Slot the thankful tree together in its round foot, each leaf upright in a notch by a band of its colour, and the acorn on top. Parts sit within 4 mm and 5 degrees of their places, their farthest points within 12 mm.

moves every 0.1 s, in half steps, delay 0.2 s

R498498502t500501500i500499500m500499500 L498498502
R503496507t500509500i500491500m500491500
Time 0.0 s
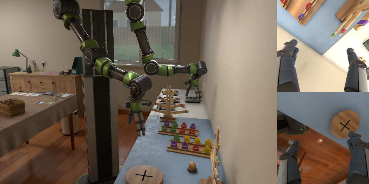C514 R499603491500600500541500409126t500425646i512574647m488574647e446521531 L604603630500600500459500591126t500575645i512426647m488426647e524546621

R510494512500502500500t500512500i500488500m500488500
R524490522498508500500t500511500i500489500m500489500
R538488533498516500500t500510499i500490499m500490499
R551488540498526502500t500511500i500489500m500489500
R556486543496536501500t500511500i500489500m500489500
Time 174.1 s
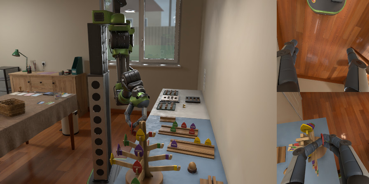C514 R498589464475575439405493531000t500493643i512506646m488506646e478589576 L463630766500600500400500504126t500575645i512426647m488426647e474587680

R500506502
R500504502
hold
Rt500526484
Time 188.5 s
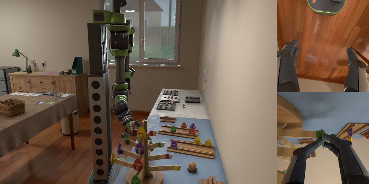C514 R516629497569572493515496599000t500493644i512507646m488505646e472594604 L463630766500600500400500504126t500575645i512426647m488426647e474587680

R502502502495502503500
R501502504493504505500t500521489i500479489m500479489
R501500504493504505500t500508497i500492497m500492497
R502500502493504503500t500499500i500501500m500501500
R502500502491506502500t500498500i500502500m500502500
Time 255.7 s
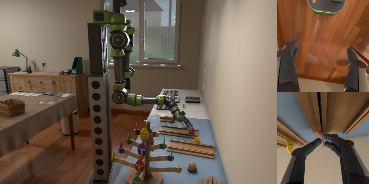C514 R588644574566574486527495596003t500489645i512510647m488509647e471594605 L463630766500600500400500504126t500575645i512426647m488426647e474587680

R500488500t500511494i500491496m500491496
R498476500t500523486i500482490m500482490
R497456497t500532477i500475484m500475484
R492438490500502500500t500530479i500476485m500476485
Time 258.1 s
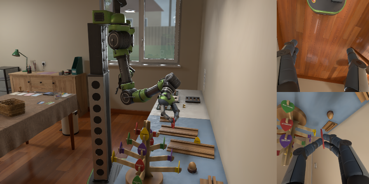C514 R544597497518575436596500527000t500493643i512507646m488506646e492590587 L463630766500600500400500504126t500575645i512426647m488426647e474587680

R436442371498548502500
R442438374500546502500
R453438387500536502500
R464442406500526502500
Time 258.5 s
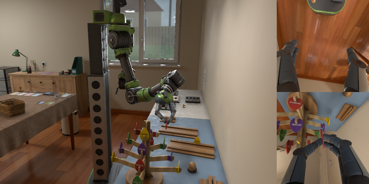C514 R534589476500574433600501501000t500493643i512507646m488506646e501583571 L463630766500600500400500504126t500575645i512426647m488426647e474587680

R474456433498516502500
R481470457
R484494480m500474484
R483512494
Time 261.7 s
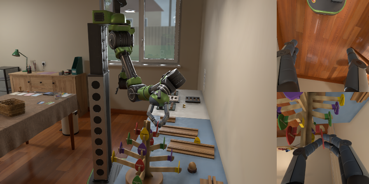C514 R524586461492574433599499486000t500493643i512507646m488506646e501578561 L463630766500600500400500504126t500575645i512426647m488426647e474587680

R493512503499500494500
R495512503499500494500
R495514503t500527484i500474484m500473483
R495516503
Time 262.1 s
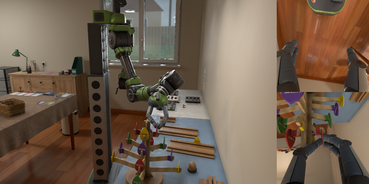C514 R524588461494573432599495486000t500493643i512507646m488506646e500579562 L463630766500600500400500504126t500575645i512426647m488426647e474587680

R497514503
R498510502
hold
R498502502
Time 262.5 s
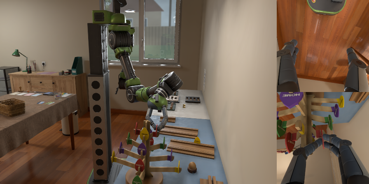C514 R524591461495573432599495486000t500493644i512506646m488506646e499580563 L463630766500600500400500504126t500575645i512426647m488426647e474587680

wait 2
R497500503t500514493i500486493m500486493
R497498503t500499500i500499500m500499500
R499498504503506505500t500499500i500501500m500501500
R499496504502510509500t500498500i500502500m500502500
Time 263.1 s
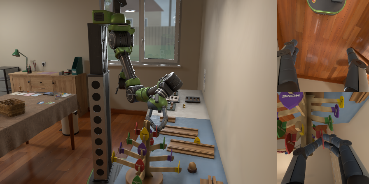C514 R524591461495573432599495487000t500493644i512507646m488506646e499580563 L463630766500600500400500504126t500575645i512426647m488426647e474587680

R502488509502510511500t500497500i500503500m500503500
R505478515
R506464528
R508454537i500503500m500503500
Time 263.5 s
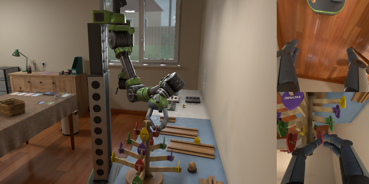C514 R524590462488574433598499482004t500489644i512510646m488509646e501579562 L463630766500600500400500504126t500575645i512426647m488426647e474587680

R506462536t500498501m500503500
R503482531t500497501i500504500m500504500
R503514533500496500500t500497501
R507536543500492500500t500497500
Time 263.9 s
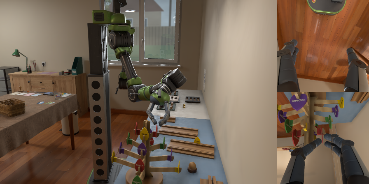C514 R525585466488573433598500482008t500487645i512513646m488512646e502579564 L463630766500600500400500504126t500575645i512426647m488426647e474587681

R520548566500480498500t500498500
R532546587500470498500m500501500
R546538606500458498500
R556530619502452498500
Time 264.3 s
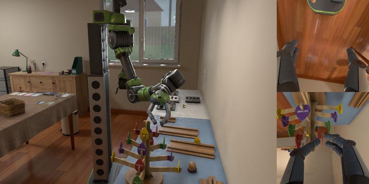C514 R527590473492574433599500487013t500484645i512515647m488514646e499584572 L463630766500600500400500504126t500575645i512426647m488426647e474587680

R563522623502448498500
R565516623502446498500
R569512622500446498500
R572510620500444498500
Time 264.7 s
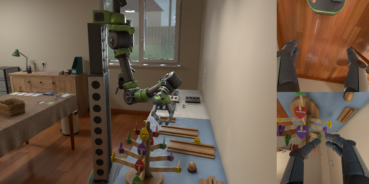C514 R536595490509574434599499512014t500484645i512515647m488515646e492590586 L463630766500600500400500504126t500575645i512426647m488426647e474587680

R574510621500444498500
R576512617502444498500
R579514616502446498500
R582518612502446498500
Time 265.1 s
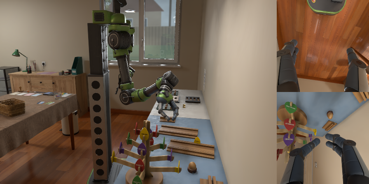C514 R549597511531574440590498544014t500484645i512515647m488515646e484593596 L463630766500600500400500504126t500575645i512426647m488426647e474587680

R585522607502444498500
R588528603500444498500
R591538596502444498500
R593548590503444497500
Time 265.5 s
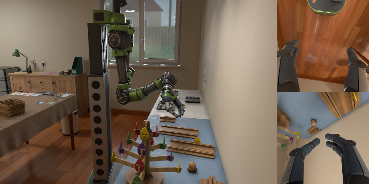C514 R563600528546575452574498568014t500484645i512515647m488515646e479594601 L463630766500600500400500504126t500575645i512426647m488426647e474587680

R592564576503444497500
R589576561503446497500
R582590539500450498500
R570598518500456498500
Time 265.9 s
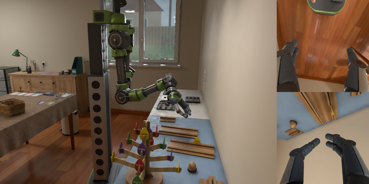C514 R577609541559575469551496586014t500484645i512515647m488515646e477594603 L463630766500600500400500504126t500575645i512426647m488426647e474587680

R553600500500466498500
R538596488500476498500
R521580486
R508564492
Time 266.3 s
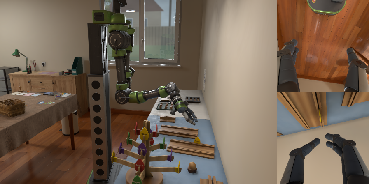C514 R587624544564575482532496595014t500484645i512515647m488515646e478594602 L463630766500600500400500504126t500575645i512426647m488426647e474587680

R501542496
R498524500
R498512500
hold
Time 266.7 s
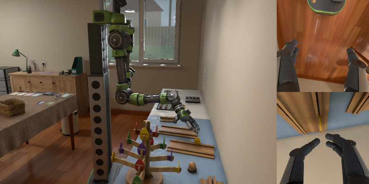C514 R589632543565574483529496595014t500484645i512515647m488515646e478594602 L463630766500600500400500504126t500575645i512426647m488426647e474587680

hold
R498500500
hold
hold
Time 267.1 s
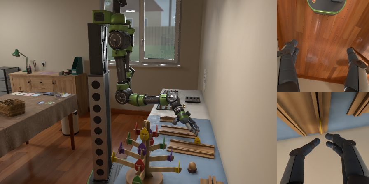C514 R589633543565574483530496595014t500484645i512515647m488515646e478594602 L463630766500600500400500504126t500575645i512426647m488426647e474587680

hold
hold
R498500500
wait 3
R500510498
R500522498502500500500
R500540498
R498552498t500503500i500496500m500496500
